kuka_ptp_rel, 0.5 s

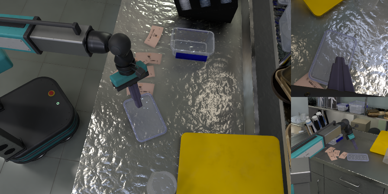R joints 51 100 176 -18 -81 43, 476 -647 112, -3 -44 -90, -100 7 0, 0. Torso joints 609. Camera 244 -955 991, 28 32 -90, 80 -60 3

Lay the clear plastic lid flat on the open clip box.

PTP_REL {A1 0.49, A2 -1.11, A3 -9.6, A4 -0.80, A5 0.33, A6 2.42}
GRIP(40.0)
